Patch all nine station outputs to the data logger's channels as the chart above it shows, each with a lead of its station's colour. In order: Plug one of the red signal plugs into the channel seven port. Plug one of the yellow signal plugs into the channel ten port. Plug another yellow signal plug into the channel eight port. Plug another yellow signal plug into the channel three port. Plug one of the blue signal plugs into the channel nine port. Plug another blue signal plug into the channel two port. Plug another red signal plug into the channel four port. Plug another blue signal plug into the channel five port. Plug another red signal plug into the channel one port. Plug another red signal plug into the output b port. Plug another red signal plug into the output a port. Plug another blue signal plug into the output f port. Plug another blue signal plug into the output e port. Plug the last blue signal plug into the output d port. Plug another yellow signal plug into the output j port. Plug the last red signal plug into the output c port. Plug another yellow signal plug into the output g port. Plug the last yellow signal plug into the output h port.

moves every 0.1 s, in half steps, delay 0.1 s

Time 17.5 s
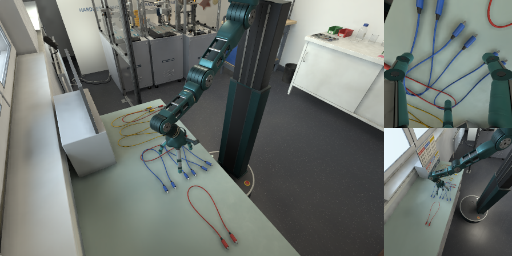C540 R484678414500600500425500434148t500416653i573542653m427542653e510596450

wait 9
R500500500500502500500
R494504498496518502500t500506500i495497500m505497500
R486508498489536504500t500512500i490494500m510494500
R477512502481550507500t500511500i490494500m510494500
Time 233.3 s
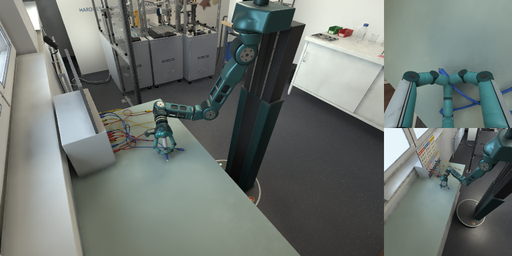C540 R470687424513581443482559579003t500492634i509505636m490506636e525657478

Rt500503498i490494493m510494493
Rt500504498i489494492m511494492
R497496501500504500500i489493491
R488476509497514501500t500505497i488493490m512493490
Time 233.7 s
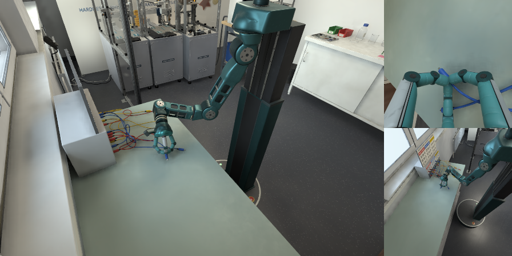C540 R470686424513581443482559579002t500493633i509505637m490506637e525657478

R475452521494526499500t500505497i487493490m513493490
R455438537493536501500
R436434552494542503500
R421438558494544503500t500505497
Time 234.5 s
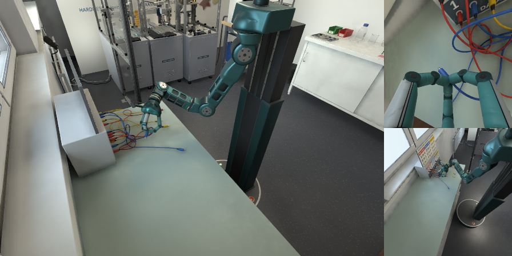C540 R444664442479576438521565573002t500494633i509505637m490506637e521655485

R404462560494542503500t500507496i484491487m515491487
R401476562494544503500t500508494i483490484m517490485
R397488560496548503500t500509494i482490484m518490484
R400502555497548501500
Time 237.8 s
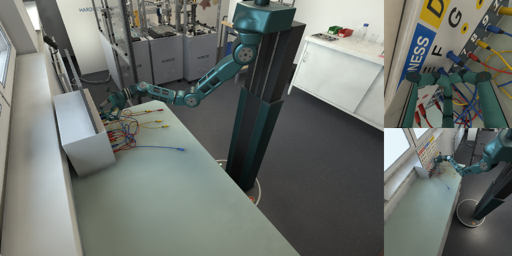C540 R390661464437569464560572534001t500495633i509505638m490506637e501642486

R499500497
R501500498
R500500500
hold
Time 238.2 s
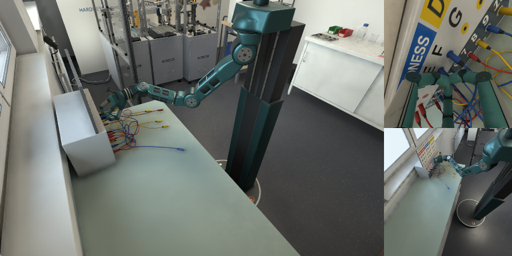C540 R390661464437569464560573534001t500495634i509505638m490506638e502643486

R500500500t500505497i486492489m514492489
Ri486492488
R502500501m513492489
R504500502t500500499i491495492m508495492
R505500503t500492501i501500496m500500496
Rt500488503i507504499m494503499
Rt500489503i508505499m493504499
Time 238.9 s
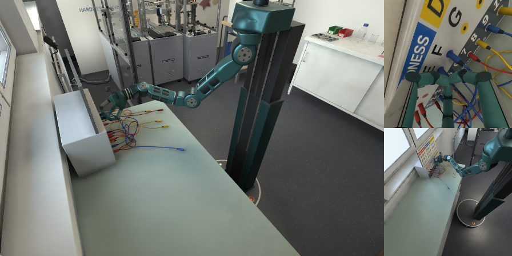C540 R390661464437569463560573534002t500493634i509505637m491505637e502643486

Ri508505501m493504501
Ri506504500m497502500
Rt500499500i505503501
hold
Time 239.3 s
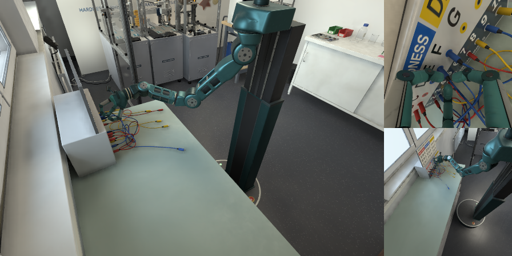C540 R391661464437569463560573534020t500482637i516509636m484509636e503643486

hold
R502502501i501501502
hold
Ri500500501
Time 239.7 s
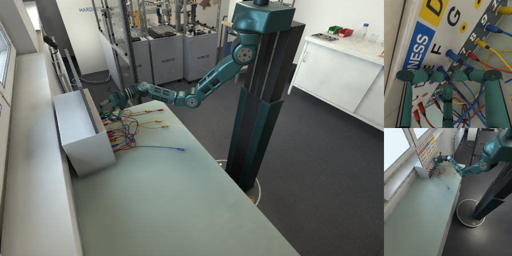C540 R391661464437569463560573534022t500482637i518510637m484509636e503643486

hold
Ri499500500
R502498501
R506494506
R511486508
R518476512i500500501
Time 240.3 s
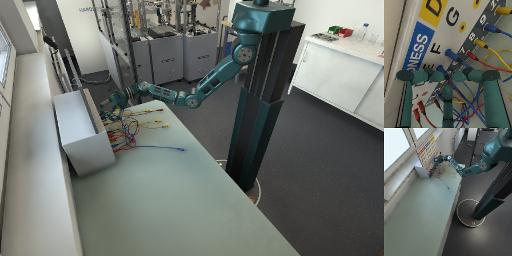C540 R392660465437569464560573534021t500482637i516510637m484509636e503644486

R517478511
Ri499500500
hold
hold
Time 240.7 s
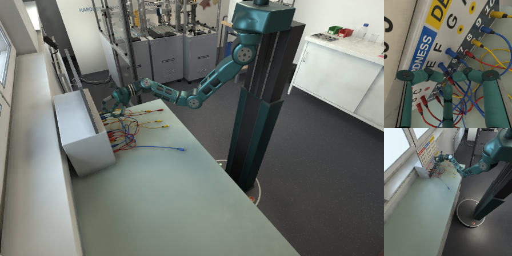C540 R394657467437569464560573534021t500482637i516510637m484509636e505645487

hold
hold
hold
R503496499
hold
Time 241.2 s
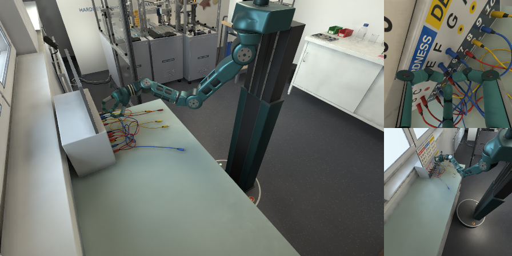C540 R394657467437569463560573534021t500482637i516509637m484509636e505645487

hold
hold
hold
R500492500e500492500
R500478500e500478500
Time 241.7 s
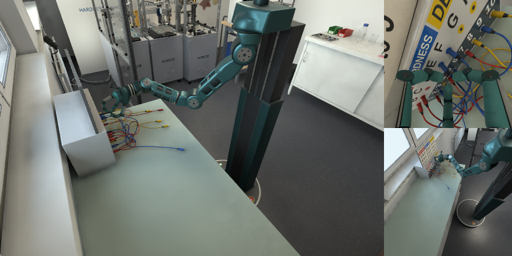C540 R394657466437569463560573534021t500482637i516509637m484509636e505645487

R500464500e500464500
R500454500e498458499
R500448500e497456501
R500450500e497456501
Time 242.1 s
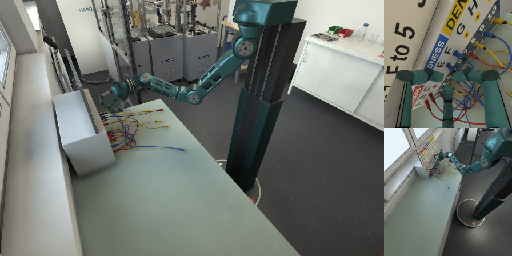C540 R394648466437569463560573534021t500482637i516509637m484509636e505638487

R500456500e500458500
R500460500e500460500
R500462500e500460500
R500460500e500460500
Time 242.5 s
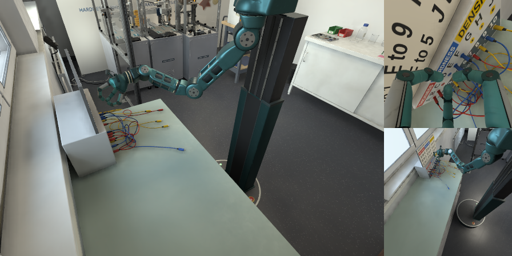C540 R394638466437569463560573534021t500482637i516509637m484509636e505629487

R500458500e500460500
R500460500e500460500
R500462500e500460500
R500464500e502460501
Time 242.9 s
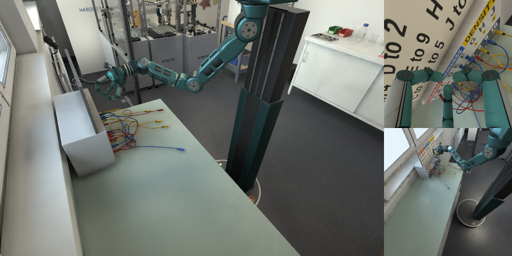C540 R394629466437569463560573534021t500482637i516509637m484509636e505620487

R500472500e503462499
R500486500e503478499
hold
hold
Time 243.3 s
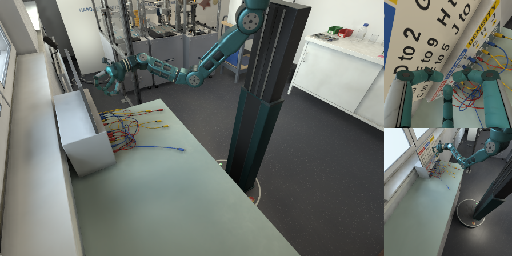C540 R394624467437569464560573534021t500482637i516509637m484509636e505613487

hold
hold
R516510500508486507500
R533524497517472511500
R547536493524458520500
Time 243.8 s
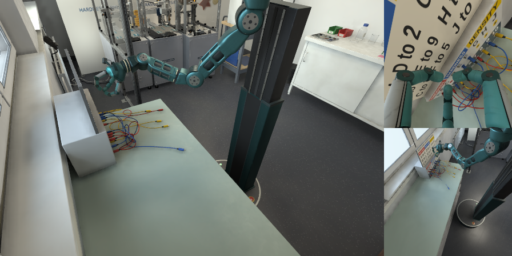C540 R396625466437568463557573538021t500482637i516509637m484509636e506613487

R557542492528446529500
R560548485527440538500
R559550479525438546500
R556554476524440549500
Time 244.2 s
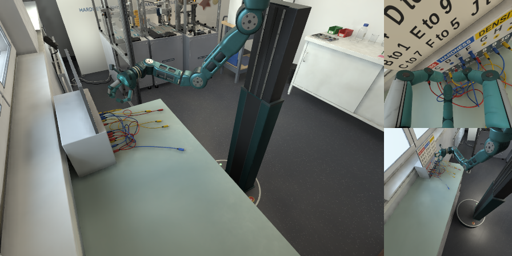C540 R407634464439564453521570568021t500482637i516509637m484509636e511617491

R555556470523442551500
R553558465523444551500
R554560463522444553500
R557560462522444553500
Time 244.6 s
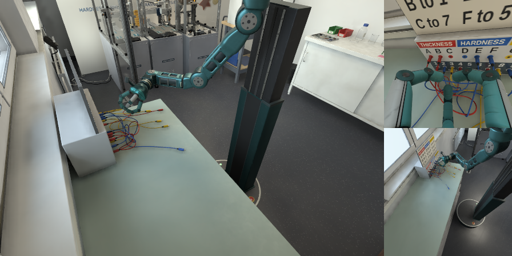C540 R420646457441550437464553576021t500482637i516509637m484509636e511617492

R558558463524442552500
R560554464524438552500
R564548466525436550500
R565540472525432547500
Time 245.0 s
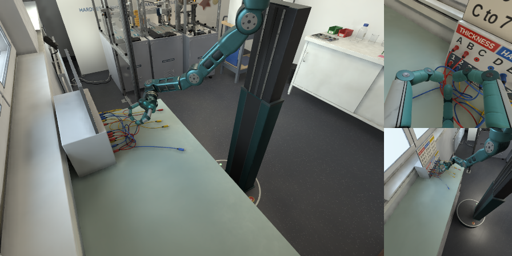C540 R433659449454540421419517556021t500482637i516509637m484509636e505612492

R564536478523428546500
R564530482522426544500
R564526487519424540500
R559522491520422535500
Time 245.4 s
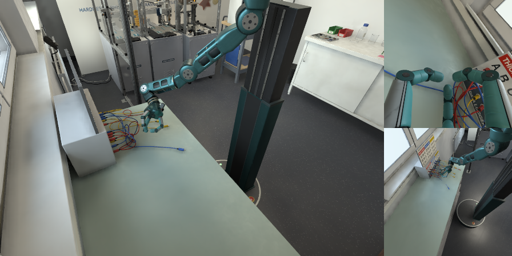C540 R449667443485543411403478506021t500482637i516509637m484509636e497606489

R558520493519420533500
R556522494519418528500
R553524494518418526500
R552526492517418523500
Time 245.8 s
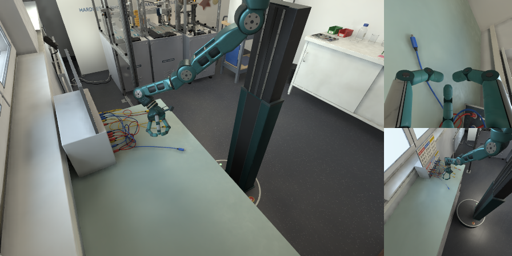C540 R463673442525555420425459448021t500482637i516509637m484509636e494603480

R552530492519418519500
R549534490519420519500
R544536490517426518500
R537532490516438517500
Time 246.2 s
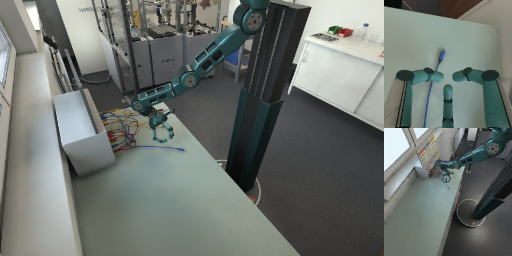C540 R475680441555570455478460411021t500482637i516509637m484509636e498605466

R529526493514452517500
R519518494509468512500
R511512497505482507500
R504508500503492504500
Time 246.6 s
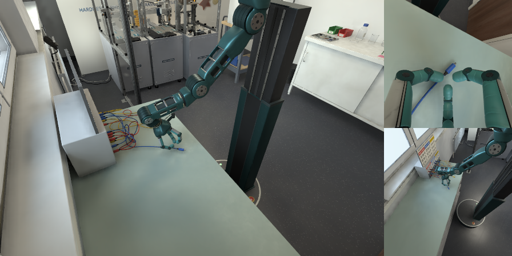C540 R482685441558580485518469406021t500482637i516509637m484509636e507611459

hold
hold
hold
R512514495
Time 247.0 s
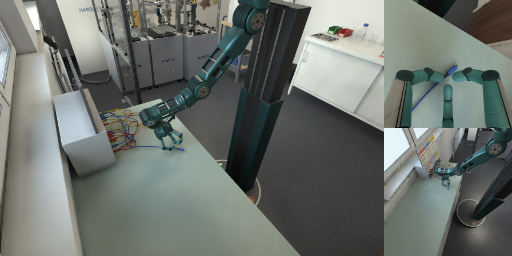C540 R482687441558581488522471407021t500482637i516509637m484509636e509612458

R522528493
R522528493
R516524495t500503500i497498500m502499501
R508516498t500505500i495497500m504498501
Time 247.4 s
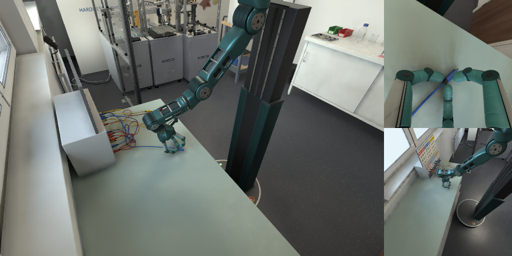C540 R486692439558581488521471407021t500482637i516509637m484509636e510613457

R504514500t500505500m503498501
Rt500504500i495497499m504498500
Rt500504500i499499499m503498500
R505506503t500504501m503498501
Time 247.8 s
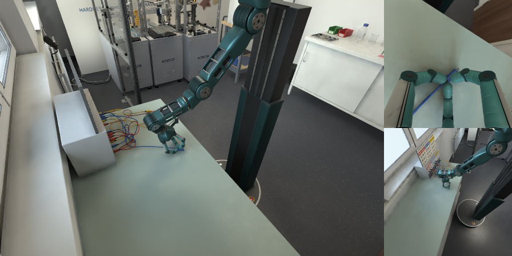C540 R486692439557581487522470407010t500488636i513507637m489507636e510612457

R505500503t500499500m499500500
R505494503t500502498i495497497m504498497
R504490502t500502497i495497497
R499484502t500504498i494497497m505497497
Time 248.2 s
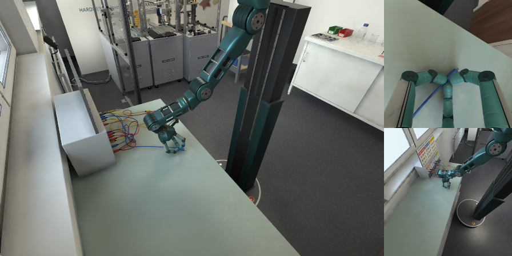C540 R487692439557581488521471407007t500489636i510506635m489506636e511614458

R496482503t500505497m506497496
R495480502i496497497m506496496
R497478501t500505497i496498498m507496496
R497486501t500506497i496498498m508495495
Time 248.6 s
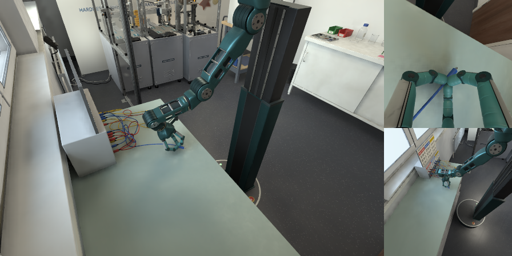C540 R486687439557581488521471407003t500490636i506503633m490506636e512614458

Rt500506496i496497497m509495494
R500498500t500507495i495497496m510494493
hold
Rt500509494i493496495m511494491
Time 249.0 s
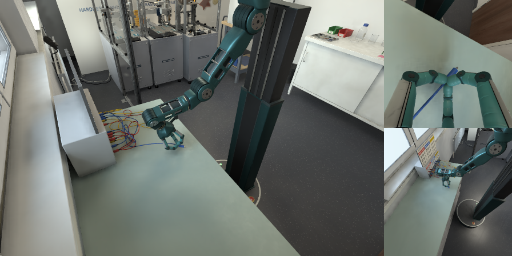C540 R486686440557581488521471407002t500490636i506503633m490506636e512614459

R497500501498502499500
R487490502497516494500t500510493i492496494m512493490
R472478505495536488500
R442466514492556489500
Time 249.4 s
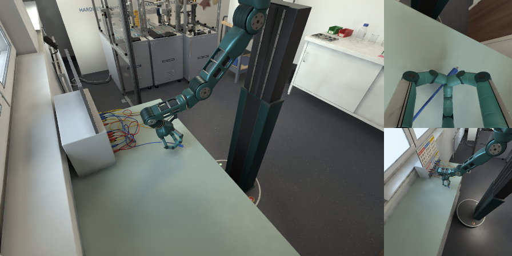C540 R484684440559579481512469406002t500490637i505503633m490506636e510613459

R417458523492572493500
R404454530493580496500
R402452531494580499500
R399450532493582501500
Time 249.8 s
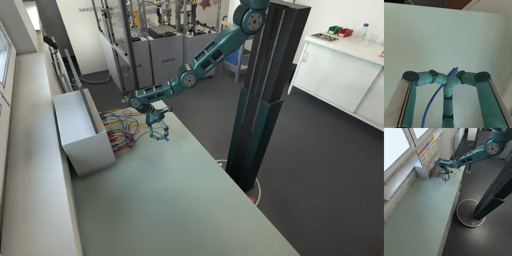C540 R465675444542574448460464416002t500490637i505503633m490506636e496603468

R399452532495582502500
R396450533496582500500
R394446532496582500500
R397442531495582497500
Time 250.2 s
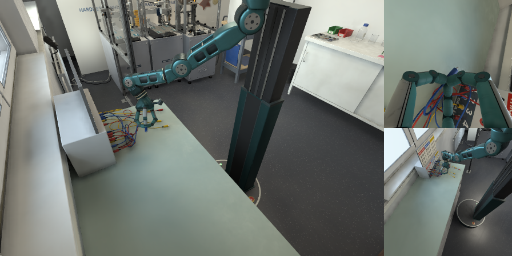C540 R441664450502572431418461457002t500490637i505503633m490506636e489596481

R400438530495580497500t500510493i492495494m513492490
R404428526497578496500t500512492i490494493m515492488
R412422521498576495500t500513491i489493491m516491486
R421416512499570493500t500514490i488493490m517490485
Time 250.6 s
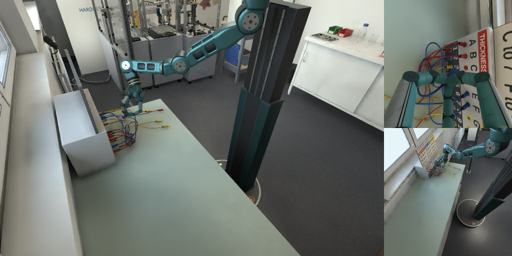C540 R418649457464571440408463512001t500490637i505503633m491505637e488595487

R430414503501560494500t500514489i487493489
R445424497502548496500t500513490i489494491m516491486
R460440494501536498500t500511492i492495494m513492489
R473458495500526500500
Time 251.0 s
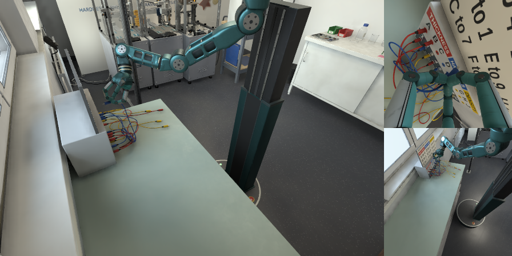C540 R403632458445573460419466549001t500490637i505503633m491505637e486593486

R483472498500516500500
R494486499
R498496499499502502500
hold
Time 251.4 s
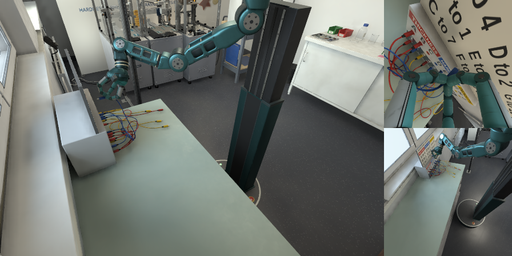C540 R400626458441574466425466557001t500490637i505503633m491505637e485591485

hold
hold
R500502500
R500512500e500510500
R502526501e500526500
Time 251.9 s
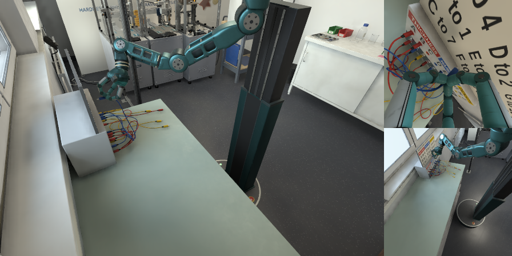C540 R400627457441573466425466557001t500490637i505503633m491505637e486592484

R502538501e500536500
R500548500e500538500
R500546500e500538500
R500536500e498536499
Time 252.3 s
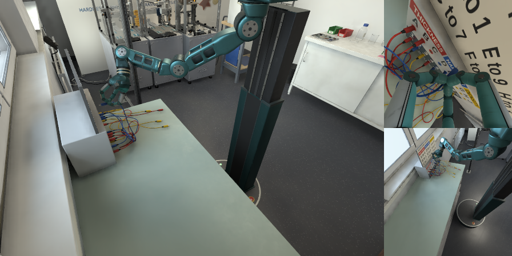C540 R400636458441573466425466557001t500490637i505503633m491505637e486599485

R500534500e498536499
R500536500e498536499
R500536500e498536499
R500536500e498536499
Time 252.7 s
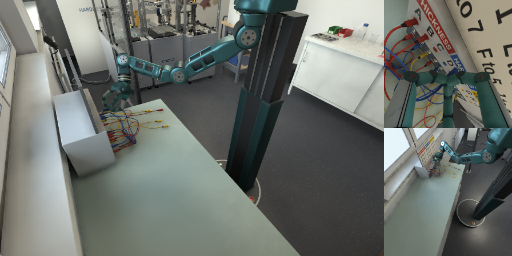C540 R400644458441573466425466557001t500490637i505503633m491505637e486607485

R500534500e498536499
R501534498e498538499
R501536498e498538499
R500538500e500538500
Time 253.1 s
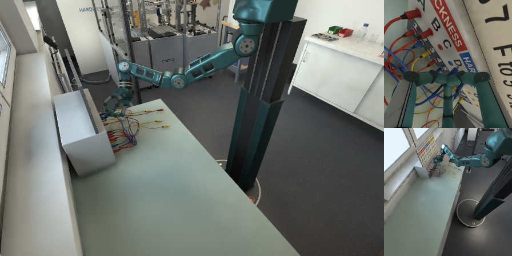C540 R400652457441573466425466557001t500490637i505503633m491505637e486615485

R500538500e500538500
R500536500e500538500
R500528500e498536499
R500514500e497524501
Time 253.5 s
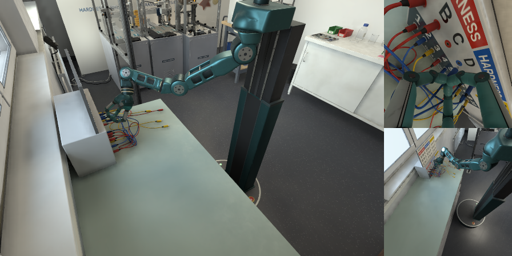C540 R400661458441573466425466557001t500490637i505503634m491505637e486623484

hold
hold
hold
hold
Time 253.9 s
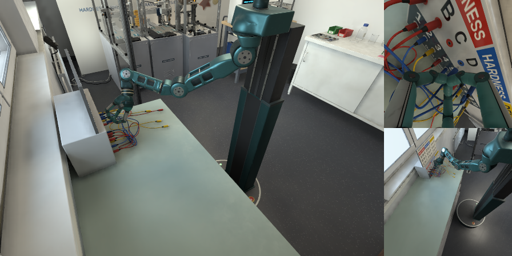C540 R400661458441573466425466557001t500490637i505503634m491505637e485626485

hold
R497500496501500498500
R492498493502500496500
R490498493504500497500
R492500493
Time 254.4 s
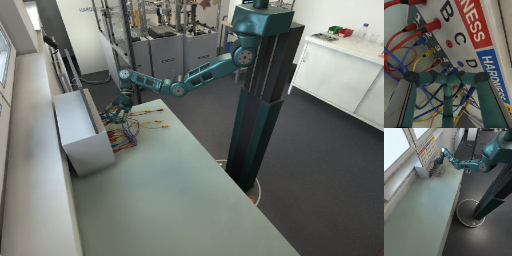C540 R399661457442574466425467557001t500490637i505503634m491505637e484625484

R492500493
R491500495
R491498495
R492498493
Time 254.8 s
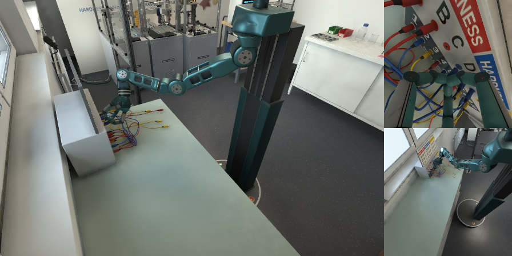C540 R397661456442575467425466557001t500490637i505503634m491505637e483622483

R490498493t500512491i490494492m515492487
R489500492t500513490i489493491m516491486
R486498488t500514489i487493489m518490484
R484498487
